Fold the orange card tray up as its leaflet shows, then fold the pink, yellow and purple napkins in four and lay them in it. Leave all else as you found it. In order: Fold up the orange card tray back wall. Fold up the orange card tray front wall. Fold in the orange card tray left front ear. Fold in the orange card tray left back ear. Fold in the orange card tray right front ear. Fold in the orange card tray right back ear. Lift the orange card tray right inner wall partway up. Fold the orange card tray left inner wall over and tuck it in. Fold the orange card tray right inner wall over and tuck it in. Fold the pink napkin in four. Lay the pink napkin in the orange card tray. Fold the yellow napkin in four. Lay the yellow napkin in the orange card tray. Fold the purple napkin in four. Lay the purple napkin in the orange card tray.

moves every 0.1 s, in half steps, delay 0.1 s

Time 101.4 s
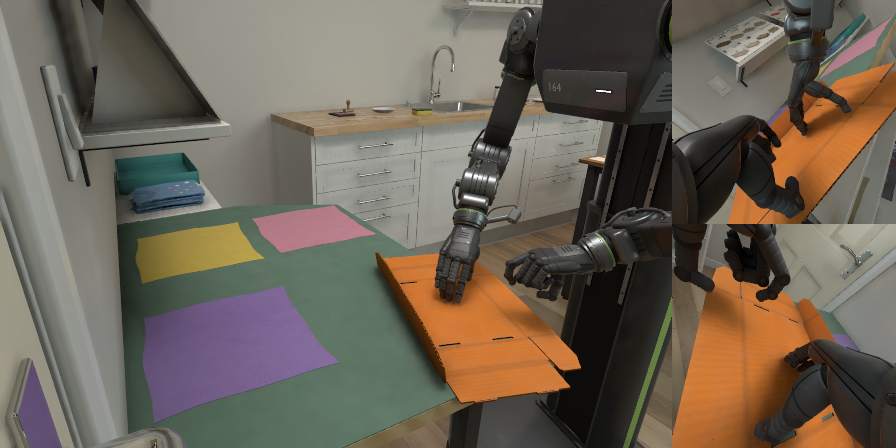C522 R565607427499600499449498414081t513493603i518589604m503590605r490590602l476588586e604565518 L587599407457590504590543491028t513488590i514433591m506463562r492467556l482467550e635533338

L509562505
L502550502500500500500
L498530500
hold
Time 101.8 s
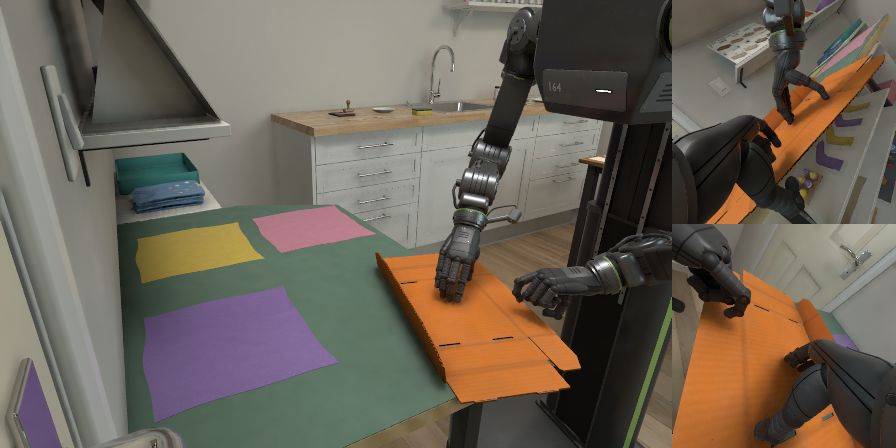C522 R565607427498600498449498414081t513493603i518589604m503590605r490590602l476588586e604565518 L590609408454589504588546490028t513488590i514433591m506463563r492467556l482467550e638538342

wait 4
Rm499492502
L498502500
hold
hold
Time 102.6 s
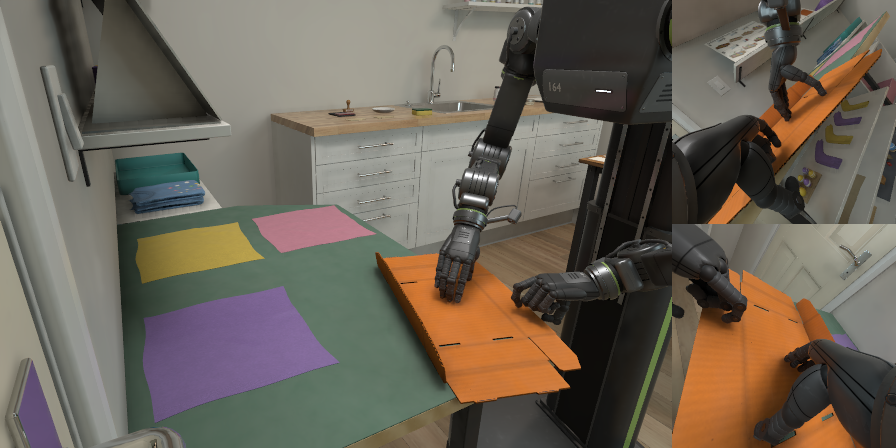C522 R565607427498600498449498414081t513493603i518589604m503590605r490590602l476588586e604565518 L590611408454589504588546491028t513488590i514433591m506463563r492467556l482467550e637539343

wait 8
Rt500501500
R501514504m500492502
R500506502
R498496500507498495500
R495486497505494495500t499497501
R489480496506486497500t499496501
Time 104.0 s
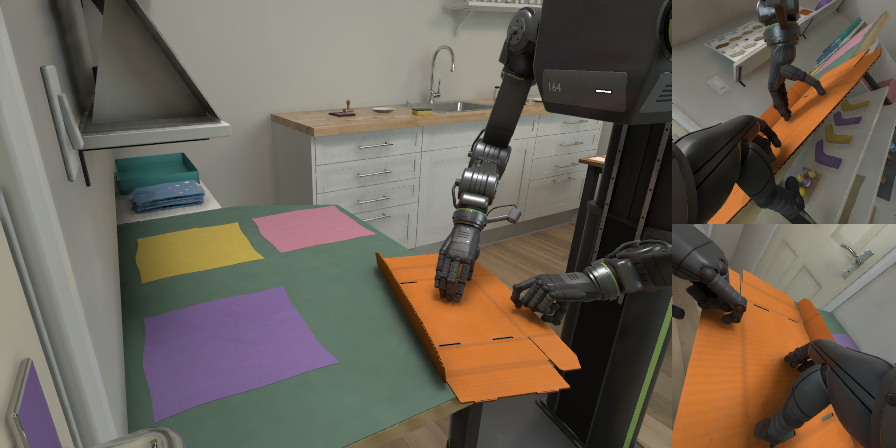C522 R565606427499600499449499414081t513494603i518589604m503589605r490590602l476588586e603565517 L590611408454589504588546491028t513488590i514433591m506463563r492467556l482467550e637539343

R481482493504476497500m500497501
R473490494504468497500t500499500m500505499
R468496493502464498500m500507498
R468498493502462498500
